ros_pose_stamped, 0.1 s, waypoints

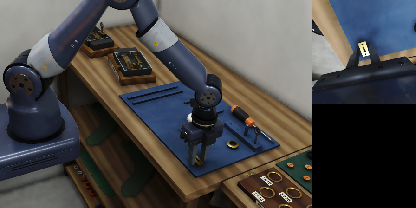R 438 -291 29, 0 0 -100, 100 1 0, 29. Base. Camera -147 -972 755, 45 72 -53, 87 -50 7
pose: {position: {x: 0.4379, y: -0.2910, z: 0.0291}, orientation: {x: -0.705, y: -0.709, z: -0.001, w: 0.001}}
gripper: {position: 0.0293}
base: {forward: 0.0000, left: 0.0000, turn_left: 0.000}

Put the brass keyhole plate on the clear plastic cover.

pose: {position: {x: 0.4379, y: -0.2909, z: 0.0291}, orientation: {x: -0.710, y: -0.704, z: 0.001, w: 0.000}}
gripper: {position: 0.0000}
base: {forward: -0.0002, left: 0.0001, turn_left: 0.000}
